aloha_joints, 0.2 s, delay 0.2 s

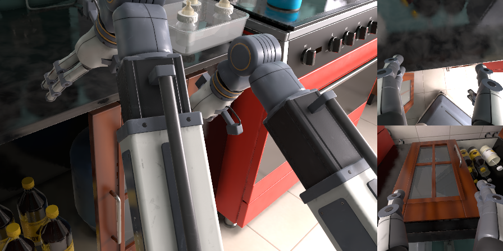R joints -36 117 101 6 -87 -98, 511 191 718, 34 37 -87, -71 71 3, 126, tips 0 -75 146, 12 74 147, -12 74 147. L joints 20 136 53 -11 -103 98, 462 373 836, 43 36 -83, 58 -81 -5, 126, tips 0 75 146, 12 -74 146, -12 -74 147. Torso joints 187. Camera -130 227 1174, 82 -5 -58, 1 -100 10
[0.357, 2.379, 0.053, -0.192, -1.803, 1.719, 1.00, 0.000, 0.075, 0.146, 0.012, -0.074, 0.146, -0.012, -0.074, 0.147, -0.620, 2.037, 0.101, 0.106, -1.524, -1.704, 1.00, 0.000, -0.075, 0.146, 0.012, 0.074, 0.147, -0.012, 0.074, 0.147, 0.187]

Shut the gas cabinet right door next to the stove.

done
